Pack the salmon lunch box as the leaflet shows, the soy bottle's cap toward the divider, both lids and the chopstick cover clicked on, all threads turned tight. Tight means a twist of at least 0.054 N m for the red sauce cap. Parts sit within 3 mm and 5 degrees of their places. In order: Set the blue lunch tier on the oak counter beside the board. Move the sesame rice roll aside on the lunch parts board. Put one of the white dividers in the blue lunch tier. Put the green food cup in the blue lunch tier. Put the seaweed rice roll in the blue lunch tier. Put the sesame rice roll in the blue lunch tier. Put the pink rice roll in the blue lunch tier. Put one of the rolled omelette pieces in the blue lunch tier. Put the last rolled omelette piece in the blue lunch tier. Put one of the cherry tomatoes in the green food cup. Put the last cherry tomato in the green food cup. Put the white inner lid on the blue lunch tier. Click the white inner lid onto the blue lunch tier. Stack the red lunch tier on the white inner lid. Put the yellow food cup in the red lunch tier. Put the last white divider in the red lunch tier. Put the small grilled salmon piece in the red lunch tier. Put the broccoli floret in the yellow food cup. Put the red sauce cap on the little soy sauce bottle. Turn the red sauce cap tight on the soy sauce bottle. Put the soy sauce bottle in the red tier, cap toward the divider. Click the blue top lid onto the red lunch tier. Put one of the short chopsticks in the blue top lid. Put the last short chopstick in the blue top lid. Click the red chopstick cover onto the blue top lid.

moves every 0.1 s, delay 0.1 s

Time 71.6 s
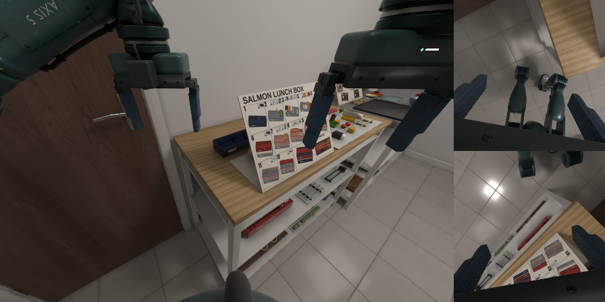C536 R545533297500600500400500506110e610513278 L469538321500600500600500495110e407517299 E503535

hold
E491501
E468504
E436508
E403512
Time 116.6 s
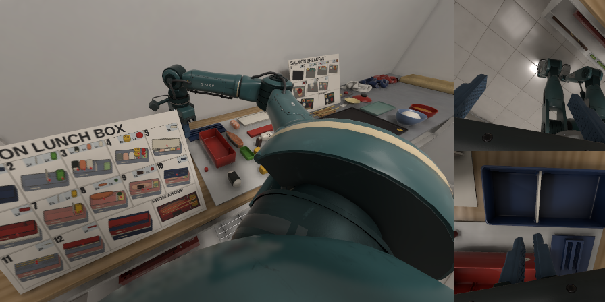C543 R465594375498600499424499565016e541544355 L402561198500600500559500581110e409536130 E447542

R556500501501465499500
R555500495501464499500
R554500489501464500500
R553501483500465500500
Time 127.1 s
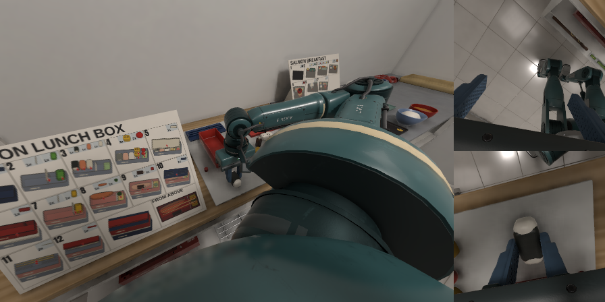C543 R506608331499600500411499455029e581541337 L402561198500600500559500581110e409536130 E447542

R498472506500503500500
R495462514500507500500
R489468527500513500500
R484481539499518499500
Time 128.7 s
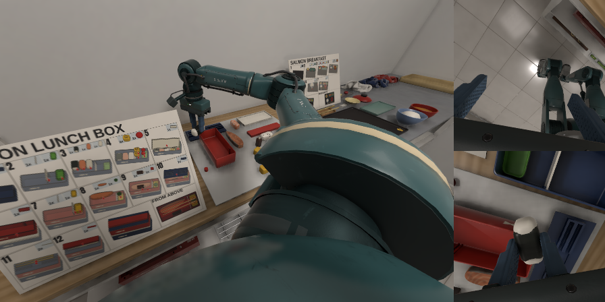C543 R465591383500600499421500562029e532543356 L402561198500600500559500581110e408536130 E447542

R449501510501523501500
R450502509501522500500
R457511508501519500500
R466520507501515500500
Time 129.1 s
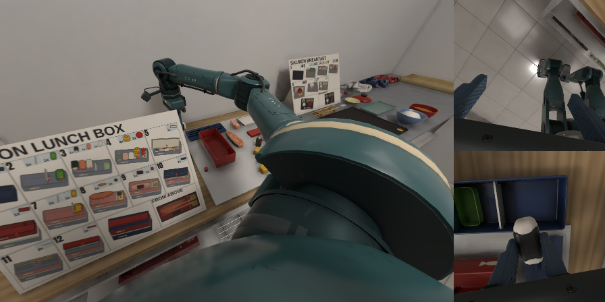C543 R446592386499600499443500582029e514543354 L402561198500600500559500581110e408536130 E447542

R481516504501508500500
R494507502
R500501501
R500500501501500501500
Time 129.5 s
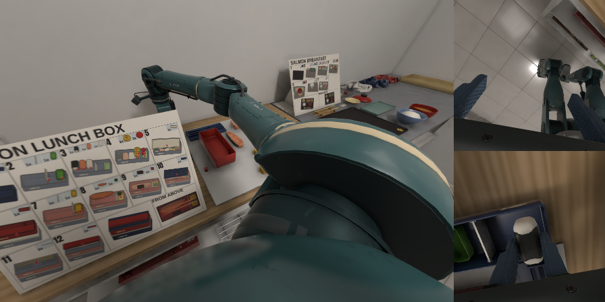C543 R437597388499600500455500589029e502545350 L402561198500600500559500581110e408536131 E447542

R500500500
R500500500
R500501500
R500509500
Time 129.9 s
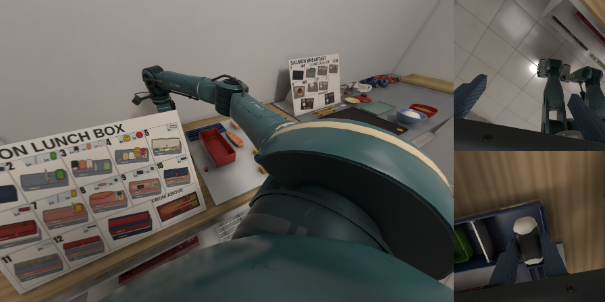C543 R437597388499600500455499589029e503545350 L402561198500600500559500581110e408536130 E447542

R501518500499501500500
R501524500
R500524500
R500518500
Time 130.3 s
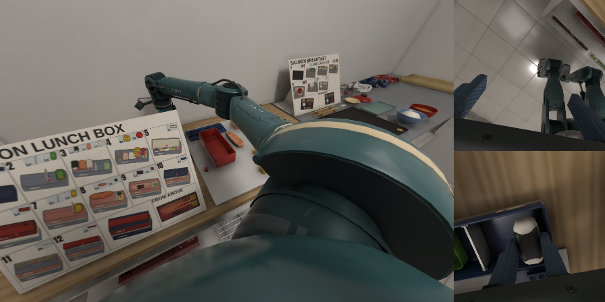C543 R437605388499600499456500590029e503549350 L402561198500600500559500581110e408536130 E447542

R500510500
hold
R500501500500500500503
hold
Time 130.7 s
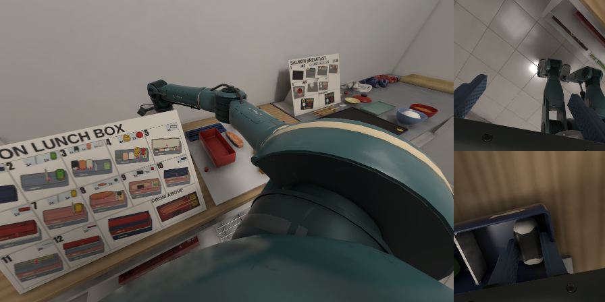C543 R437609388498600500455500590029e503550350 L402561198500600500559500581110e408536131 E447542

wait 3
R500500500
hold
hold
R500491500
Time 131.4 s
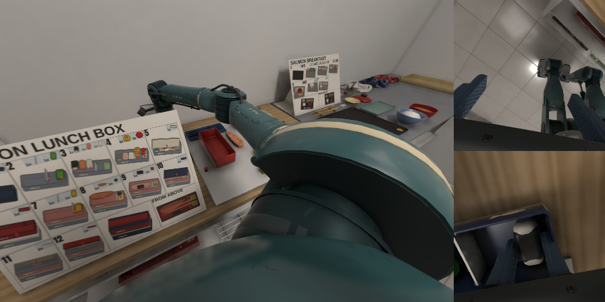C543 R437609388499600500455500590032e503550350 L402561198500600500559500581110e408536130 E447542

R500484498
R504487490
R509495481
R512499478
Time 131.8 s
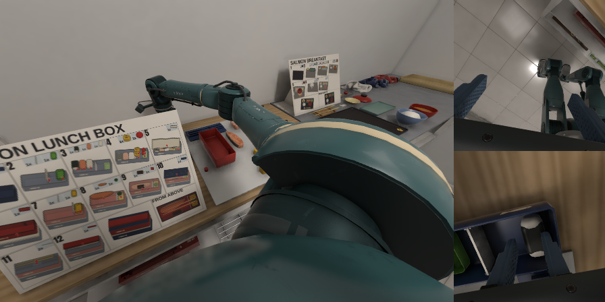C543 R439605384498600500455499590032e508548352 L402561198500600500559500581110e409536130 E447542

R511501478
R506509486
R502516496
R500518501
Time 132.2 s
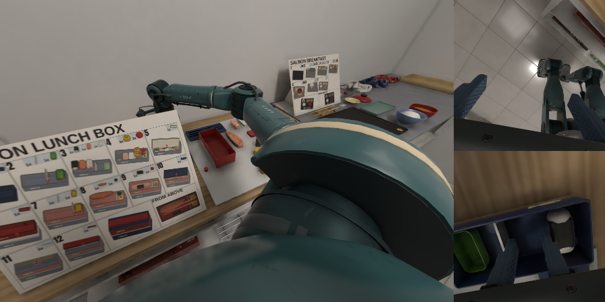C543 R442608378498600500455499590032e514550353 L402561198500600500559500581110e408536131 E447542

R499514503
R498508504
R497503505
R497500506
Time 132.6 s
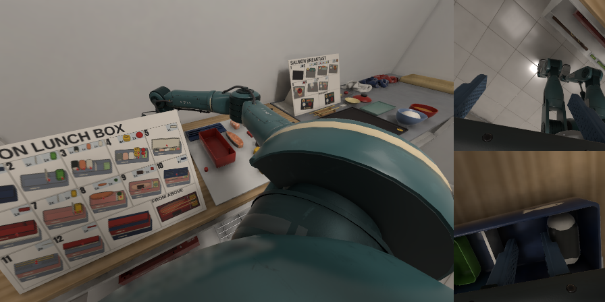C543 R441612380499600499455500590032e512552353 L402561198500600500559500581110e408536131 E447542

R497500506
R498500504
hold
hold
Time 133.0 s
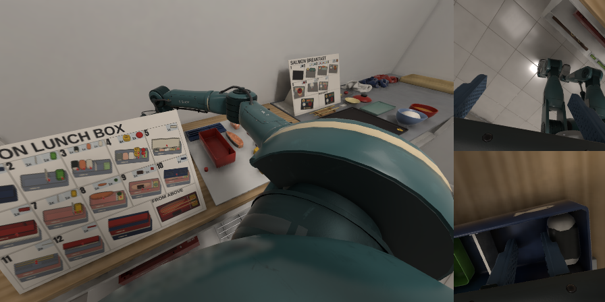C543 R440612381499600499455500590032e511552352 L402561198500600500559500581110e408536131 E447542

hold
R501488499
R502477498
R502473497
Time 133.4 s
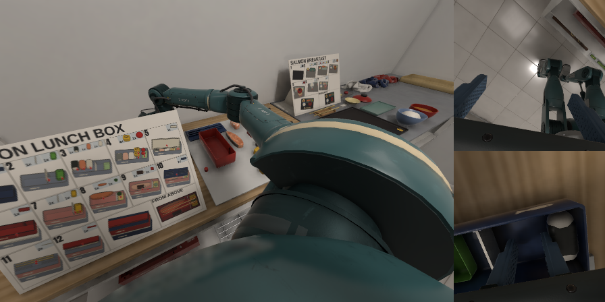C543 R441607381498600500455500590032e512550353 L402561198500600500559500581110e408536130 E447542

R503473498
R511472500
R521472502
R536482504500500499500
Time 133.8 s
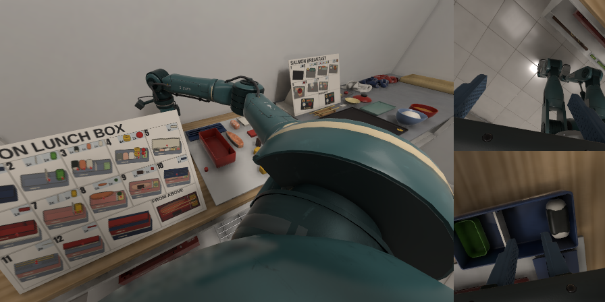C543 R446595381498600500455499590032e517545354 L402561198500600500559500581110e409536131 E447542

R548494506500500499508
R553500506
R553501506
R553500506500499500500
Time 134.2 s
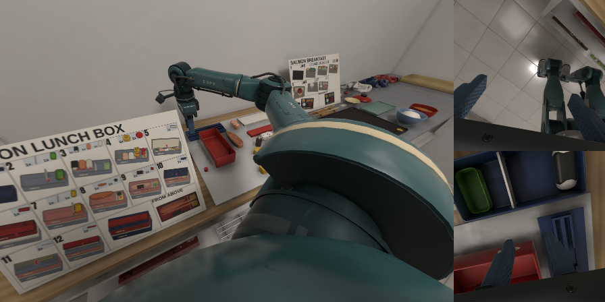C543 R467594383499600500456499590040e538545355 L402561198500600500559500581110e408536130 E447542

R553500506
R553500506
R553500506
R553500506
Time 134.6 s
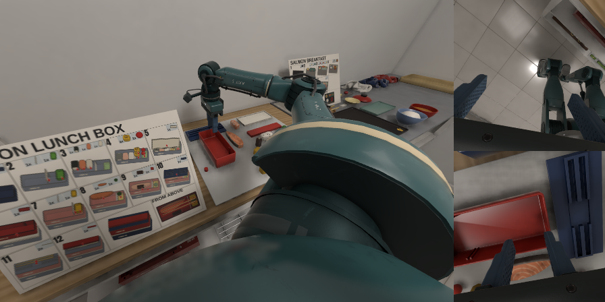C543 R490594386499600500455499589040e558544351 L402561198500600500559500581110e408536130 E447542

R553500506
R553500506
R552500506
R552500506
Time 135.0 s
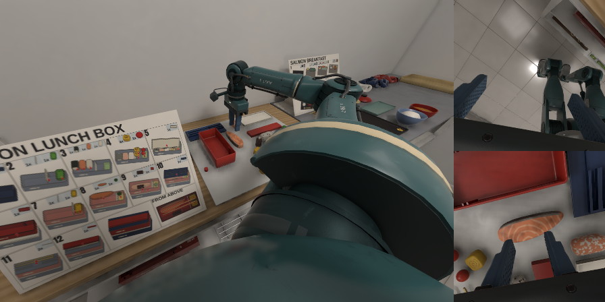C543 R514594389499600500455499589040e574542343 L402561198500600500559500581110e408536130 E447542

R553500506501499499500
R554500506
R551502506500500500500e523498480
R544513506e517501484
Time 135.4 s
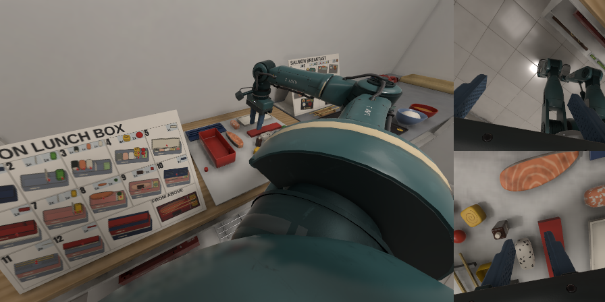C543 R536594392499600501454499589040e585540333 L402561198500600500559500581110e408536131 E447542

R534522504
R520517502
hold
hold
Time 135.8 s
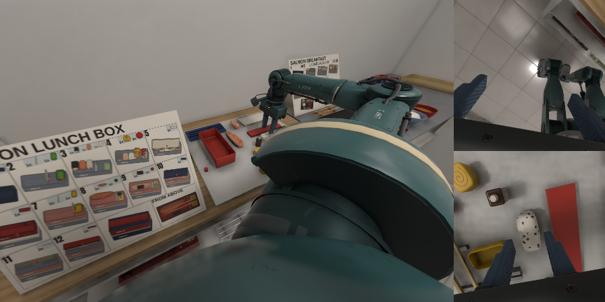C543 R546600393499600501454499589040e588540330 L402561198500600500559500581110e409536130 E447542

hold
R500508500
R500517500500501500500
R500519501
R500515501
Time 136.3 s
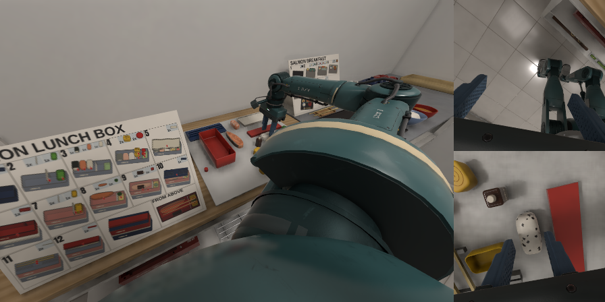C543 R546605393499600500455499589040e588540330 L402561198500600500559500581110e409536130 E447542

R499508500
hold
R500500500
R500500500500500500487
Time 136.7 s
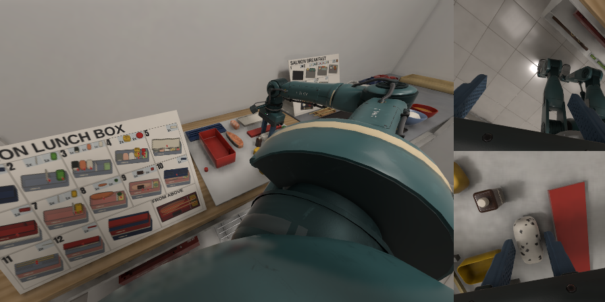C543 R546608393499600501455499589040e588540331 L402561198500600500559500581110e409536130 E447542

hold
hold
hold
hold
hold
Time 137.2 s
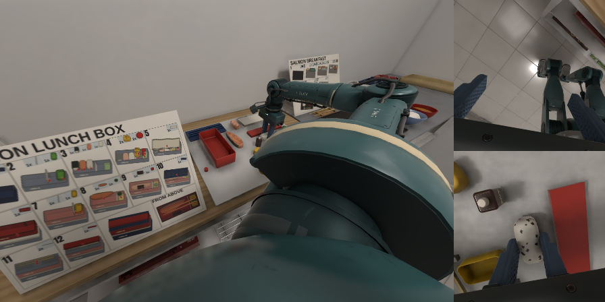C543 R546608393499600500455499589028e588540331 L402561198500600500559500581110e409536130 E447542

R500494500
R499486500
R493471499
R484460497
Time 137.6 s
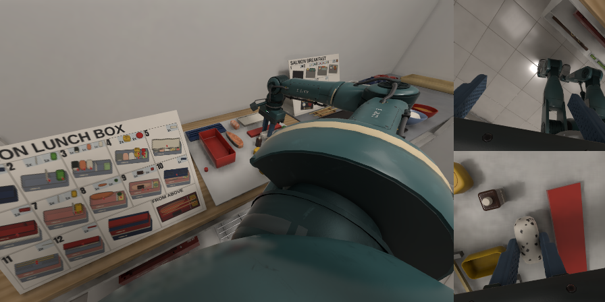C543 R545601393499600501455499589028e588540330 L402561198500600500559500581110e408536130 E447542

R469467495
R455482494
R448493493
R447498492
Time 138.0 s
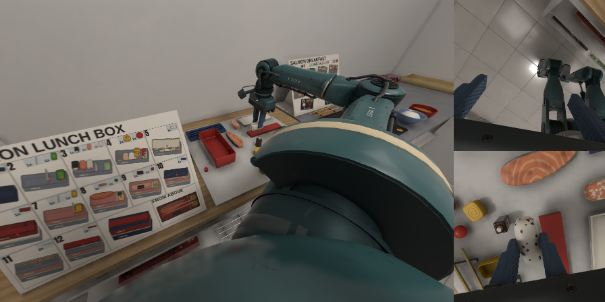C543 R527592390499600501455499589028e581541337 L402561198500600500559500581110e409536130 E447542

R447500492
R447500492
R447500492
R446500492
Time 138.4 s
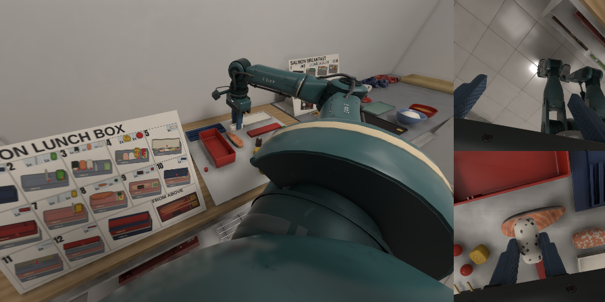C543 R504592387499600501455499589028e568543346 L402561198500600500559500581110e409536130 E447542

R446500492e462502519
R447500492e459500517
R447499493500501501500
R447500493
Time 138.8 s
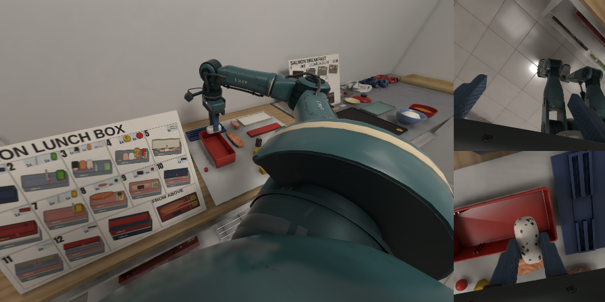C543 R481592383499600500456499590028e550544353 L402561198500600500559500581110e409536130 E447542

R446499492
R446500492
R447500492500500500500
R448502492
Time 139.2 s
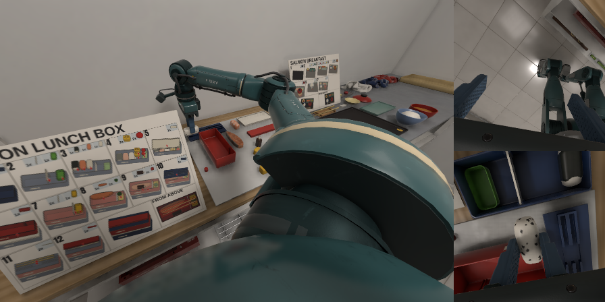C543 R458592380499600500456500590028e529544355 L402561198500600500559500581110e408536130 E447542

R455511493
R465519495500500501500
R481515498
R494505500
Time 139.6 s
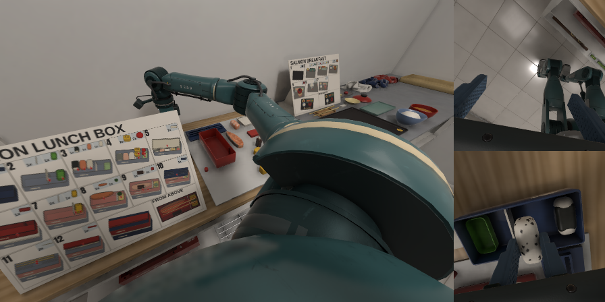C543 R442597377499600500456500590028e515546354 L402561198500600500559500581110e409536130 E447542

R500500500
hold
R500502500
R501509500500499500500
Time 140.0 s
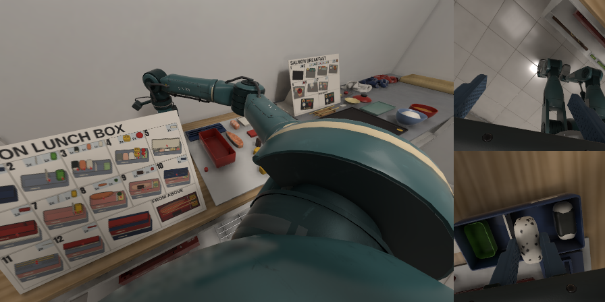C543 R442598377498600500456499590028e515547354 L402561198500600500559500581110e409536130 E447542

R502517500
R502523500
R501524500
R500518500
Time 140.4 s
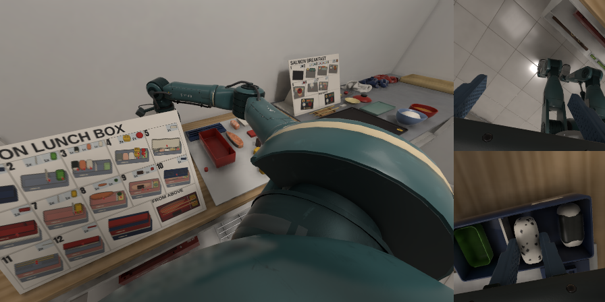C543 R443607377499600500455500589028e515550354 L402561198500600500559500581110e409536130 E447542

R499510500
R500504500
R500501500500500500503
hold
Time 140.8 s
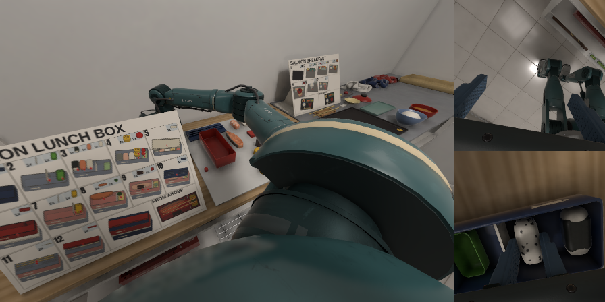C543 R443609377498600500455499589031e515551353 L402561198500600500559500581110e409536130 E447542

hold
hold
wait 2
R500491500
R499483500
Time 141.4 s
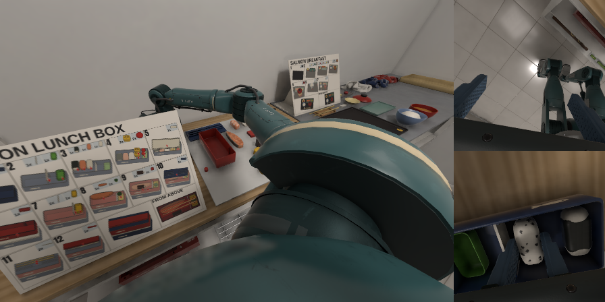C543 R443608377499600500455500589031e515551353 L402561198500600500559500581110e409536130 E447542

R497487506
R494496511
R493500514
R493500514
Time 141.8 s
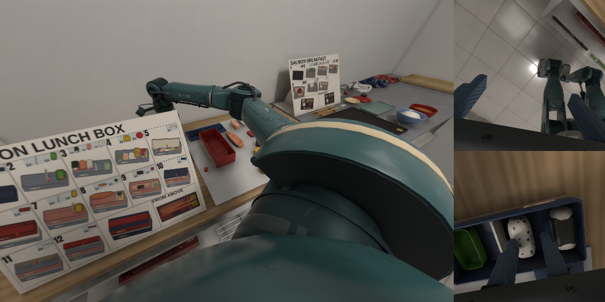C543 R441605381499600500455500589031e511549353 L402561198500600500559500581110e409536130 E447542

R496500509
hold
hold
R500500500500500500469
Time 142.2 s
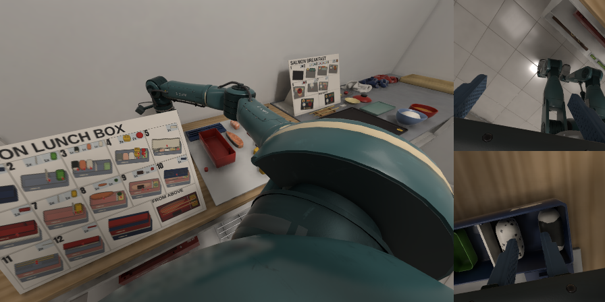C543 R439605383499600500455500589031e509549352 L402561198500600500559500581110e408536130 E447542

hold
hold
hold
hold
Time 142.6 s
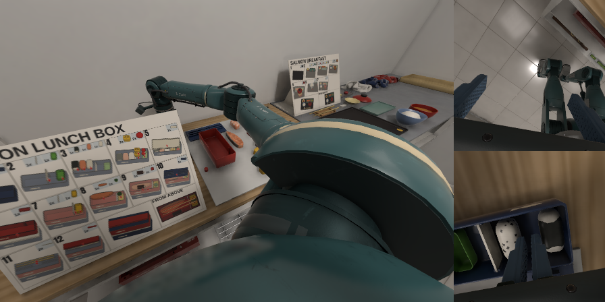C543 R439605383499600500455500589000e509549352 L402561198500600500559500581110e409536130 E447542

hold
R500502500
R500511500
R500519500
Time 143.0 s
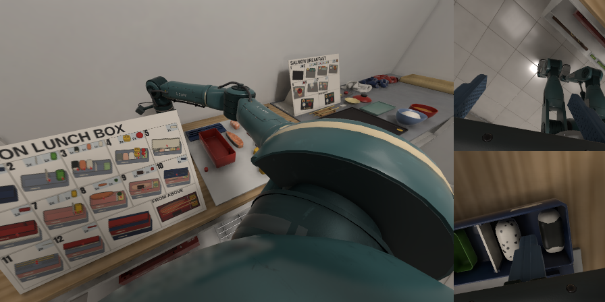C543 R439606383499600500455500589000e509550352 L402561198500600500559500581110e408536131 E447542

R501518498
R502512496
R503506495
R503501494
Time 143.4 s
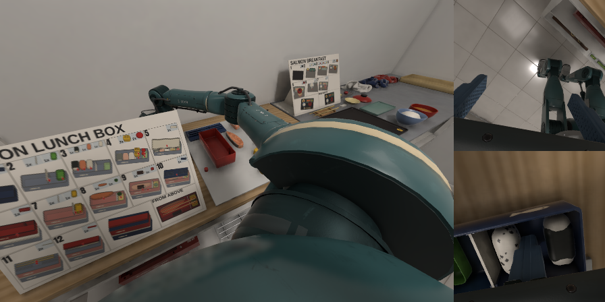C543 R440612382499600500455500589000e509552352 L402561198500600500559500581110e409536130 E447542

R502500496
hold
hold
R500489501
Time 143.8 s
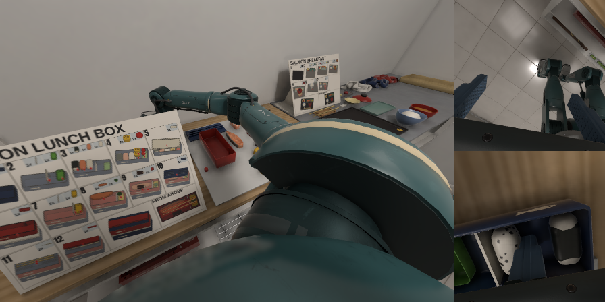C543 R441612381499600500455500589000e511553352 L402561198500600500559500581110e409536130 E447542

R499477502
R499472502
R502475503500501499500
R516479510500510499500
